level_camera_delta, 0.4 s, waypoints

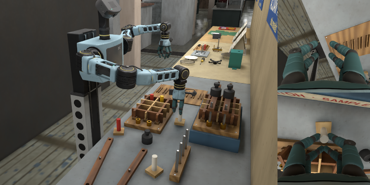R 216 618 1191, 0 100 0, -27 0 -96, 14, tips 19 -14 130, 19 16 131, -19 5 128, -19 -5 128. L 196 476 1818, 0 100 1, 73 0 -68, 28, tips 18 22 131, 19 -22 131, -19 -22 131, -19 21 131. Base. Camera 693, 0 39 92, 100 0 0

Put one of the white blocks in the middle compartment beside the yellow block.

R485411512500502501486t500525487i500462477m500475483r500525483 L500500500t500500500i500500500m500500500r500500500 B500500500
